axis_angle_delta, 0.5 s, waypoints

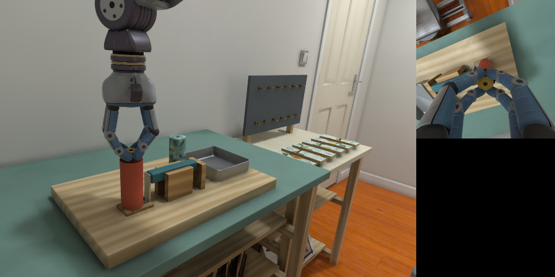R 564 -568 157, 0 0 -100, 95 -32 0, 0, tips 19 -8 146, 18 7 145, -18 8 145, -18 -8 145. Base. Camera 809 -100 347, -66 -69 -29, -73 68 6

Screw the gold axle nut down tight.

position: 0.0 0.0 0.0; rotation: 0.00 0.00 -1.00 64.5; thumb: -0.1 0.6 -0.3; index: 0.0 -1.1 -0.5; middle: 0.0 -1.0 -0.4; ring: 0.0 1.0 -0.4
